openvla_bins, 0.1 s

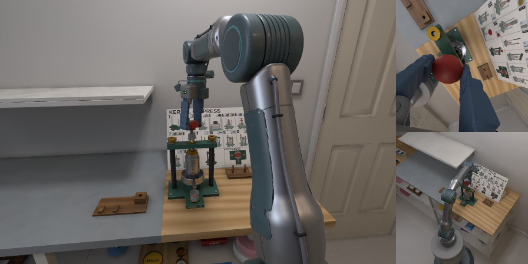R -5 -31 773, 1 94 35, 64 -27 72, 56. Base. Camera 515, -1 -94 -35

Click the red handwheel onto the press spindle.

128 128 128 128 128 128 132 128 128 128
